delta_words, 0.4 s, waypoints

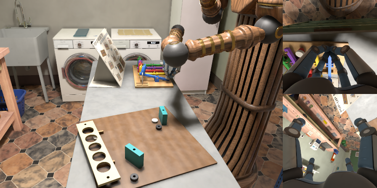R -200 -2 1272, -55 82 -17, 26 -3 -97, 195, tips 0 -110 179, 109 0 179, 0 109 179, -109 0 179. L 200 551 1330, -7 100 5, 76 9 -65, 5, tips 0 13 179, 13 0 179, 0 -11 178, -11 0 178. Base. Camera 611, 1 46 89, 100 -3 0

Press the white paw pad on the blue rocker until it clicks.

R left 1 up 1 away 1m500500500r500500500 L left 7 up 24 near 2 tipright 1 close 1t500499500i499500499m499499501r499500501 B500500500
